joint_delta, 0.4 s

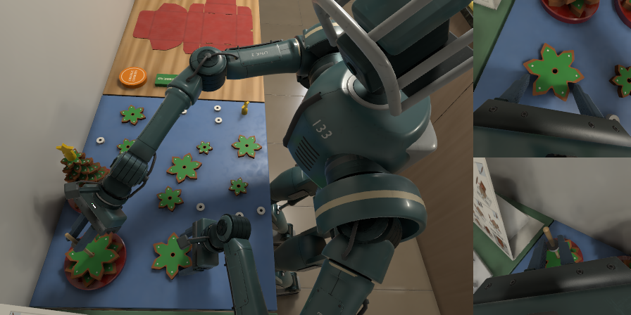R joints 88 -10 -103 54 -115 30 38, 621 215 148, 57 56 -60, 70 -71 1, 23. L joints 51 57 -86 133 -160 81 87, 396 199 16, 57 4 -82, 8 -100 0, 85. Torso joints 367. Base. Camera 308 422 829, -5 -55 -84, -100 -1 6

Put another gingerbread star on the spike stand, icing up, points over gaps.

R410473471427433437515492 L500500500499499499500474 B500500500
